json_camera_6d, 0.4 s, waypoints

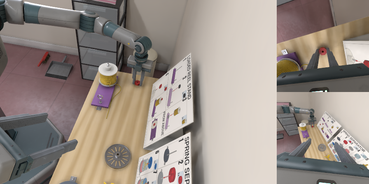R -195 93 499, 46 -5 89, 77 52 -37, 100. L -5 -55 1217, -10 67 74, 95 27 -12, 31. Base. Camera 1668, 10 -68 -73
{"right": {"position": [-0.195, 0.093, 0.499], "rotation": [0.441, -0.855, -0.273, 0.771, 0.516, -0.372], "gripper": 0.100}, "left": {"position": [-0.005, -0.055, 1.217], "rotation": [0.279, -0.690, 0.667, 0.955, 0.273, -0.118], "gripper": 0.031}, "base": [0.000, 0.000, 0.000]}

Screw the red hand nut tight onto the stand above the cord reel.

{"right": {"position": [-0.195, 0.093, 0.499], "rotation": [0.441, -0.855, -0.273, 0.771, 0.517, -0.372], "gripper": 0.100}, "left": {"position": [-0.005, -0.083, 1.187], "rotation": [0.279, -0.691, 0.667, 0.955, 0.273, -0.117], "gripper": 0.000}, "base": [0.000, 0.000, 0.000]}
